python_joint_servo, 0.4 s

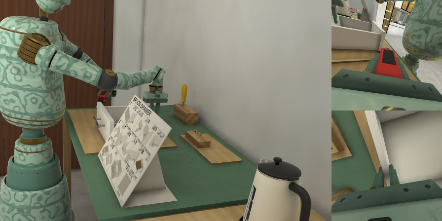R joints 73 4 -63 51 94 -115 -23, 587 -67 100, -1 -1 -100, -98 -21 1, 14. L joints 41 67 -71 91 -48 87 -143, 331 231 111, -22 -97 -14, -98 21 6, 42. Torso joints 342. Base. Camera 373 -1790 644, 15 95 -28, 99 -13 7
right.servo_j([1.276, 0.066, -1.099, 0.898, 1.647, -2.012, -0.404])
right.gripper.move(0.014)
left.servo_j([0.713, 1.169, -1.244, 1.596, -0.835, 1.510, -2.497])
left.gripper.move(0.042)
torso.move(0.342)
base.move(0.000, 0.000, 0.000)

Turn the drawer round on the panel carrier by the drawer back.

right.servo_j([1.265, 0.071, -1.101, 0.905, 1.638, -2.002, -0.416])
right.gripper.move(0.001)
left.servo_j([0.712, 1.173, -1.243, 1.603, -0.832, 1.506, -2.497])
left.gripper.move(0.032)
